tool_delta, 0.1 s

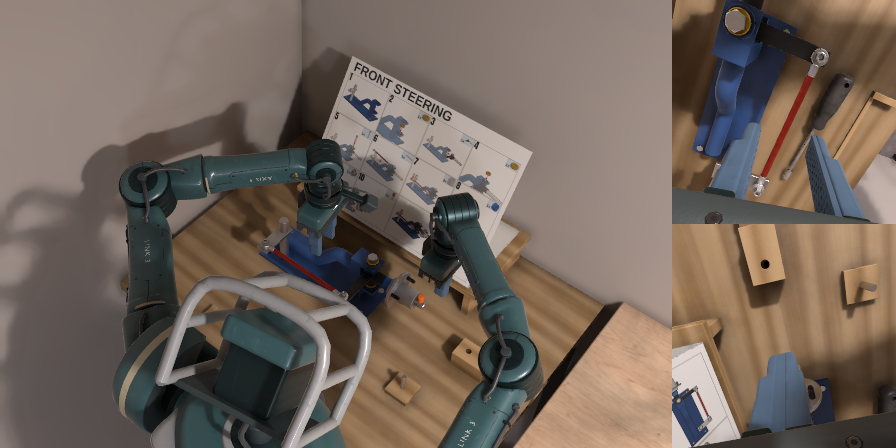R 226 1352 1012, 0 100 0, -62 0 -78, 0. L 7 1330 1104, 0 100 0, -49 0 -87, 38. Base. Camera 1533, 2 76 65, 100 -2 0

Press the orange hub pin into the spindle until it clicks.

R472492530501500501501 L500500500 B500500500
